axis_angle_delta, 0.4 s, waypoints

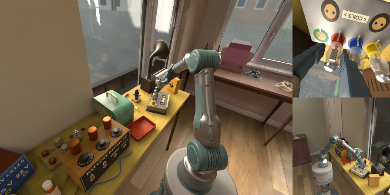R 370 -550 1065, 45 -3 -89, 5 100 -1, 43. Base. Camera 227 395 1645, 19 -81 -56, -95 -29 9

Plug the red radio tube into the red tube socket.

position: 0.0 0.1 0.7; rotation: 0.99 0.11 0.03 0.6; gripper: 5.0
base: 0.0 0.0 0.0
